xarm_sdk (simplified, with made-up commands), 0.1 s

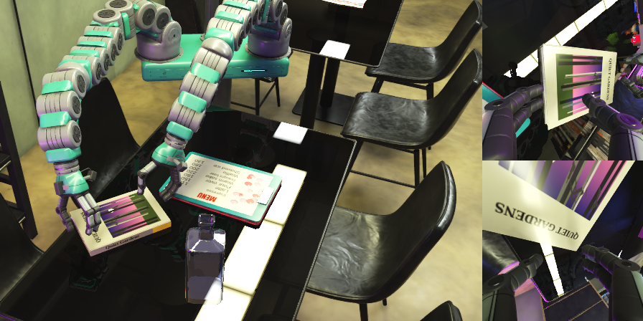R 911 -464 59, 45 13 -88, 53 76 38, 59, tips 0 -39 145, 12 37 147, -12 37 147. L 803 -273 63, 30 -42 -86, 25 -83 49, 59, tips 0 39 145, 12 -37 147, -12 -37 147. Camera 1934 -291 1065, -77 18 -62, 18 98 6
right.set_servo_cartesian([911.5, -464.4, 58.6, 156.7, 16.1, 138.4])
right.set_gripper_position(399)
right.move_thumb(0.0, -39.0, 145.3)
right.move_index(11.5, 37.5, 147.0)
right.move_middle(-11.5, 37.2, 146.8)
left.set_servo_cartesian([802.6, -273.1, 63.3, 150.1, -8.1, 21.6])
left.set_gripper_position(398)
left.move_thumb(0.0, 38.8, 145.4)
left.move_index(11.5, -37.3, 146.7)
left.move_middle(-11.5, -37.5, 146.8)

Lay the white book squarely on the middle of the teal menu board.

right.set_servo_cartesian([911.5, -464.4, 55.6, 156.7, 16.0, 138.4])
right.move_thumb(0.0, -38.4, 146.0)
right.move_index(11.5, 37.8, 147.0)
right.move_middle(-11.5, 37.5, 146.8)
left.set_servo_cartesian([802.6, -273.1, 60.2, 150.1, -8.1, 21.5])
left.set_gripper_position(400)
left.move_thumb(0.0, 39.3, 145.4)
left.move_middle(-11.5, -37.8, 146.8)
